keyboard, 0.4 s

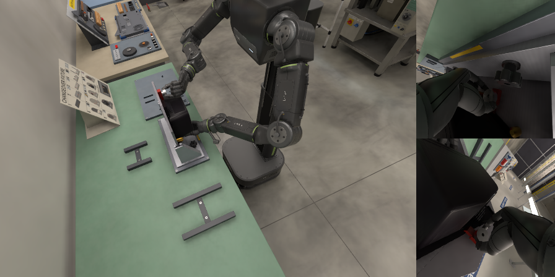R -230 523 609, -93 1 -38, 38 10 -92, 13, tips 12 20 104, 16 56 105, 5 37 58, -8 33 52, -17 33 47. L -204 739 546, -92 -9 -38, 35 -65 -68, 13, tips 15 -21 104, 15 -57 106, 5 -36 58, -8 -33 52, -18 -33 47. Base. Camera 1701, -9 82 57, 99 11 0

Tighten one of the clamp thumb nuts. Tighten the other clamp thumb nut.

R> a1 w1 k32 l13 x13 index -1 1 1 middle 0 0 -3 ring 0 0 -2 little 0 1 -3 L> d1 f1 w1 k32 q2 l13 x12 thumb -2 7 2 index -2 -6 2 middle 0 0 -3 ring 0 0 -3 little 0 0 -2
